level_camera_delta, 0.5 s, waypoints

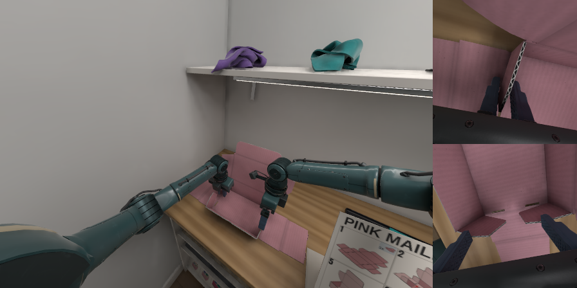R 191 502 334, -3 100 -4, 56 5 83, 109. L 30 572 491, 10 98 14, 82 0 -57, 18. Base. Head 19 31. Camera 592, 0 51 86, 100 0 0

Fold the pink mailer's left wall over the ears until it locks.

R507512508498500501458 L499487500499500500510 B500500500
